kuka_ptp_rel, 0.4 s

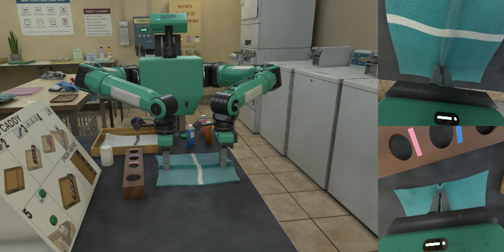R joints 101 15 -109 68 -74 79 -37, 707 -69 16, -1 0 -100, -100 5 1, 4. L joints 96 22 -101 70 99 -83 -47, 718 124 17, 0 -1 -100, -100 6 0, 7. Torso joints 466. Base. Camera 1608 -101 443, -95 12 -30, 13 99 -2

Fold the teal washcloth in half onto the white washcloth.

R: PTP_REL {A1 4.89, A2 0.35, A3 2.53, A4 -0.45, A5 2.67, A6 5.53, A7 -0.56}
R: GRIP(0.0)
L: PTP_REL {A1 5.21, A2 -0.09, A3 1.84, A4 -0.37, A5 3.07, A6 -5.30, A7 -0.14}
L: GRIP(5.9)
SET_torso({t1 2.2})
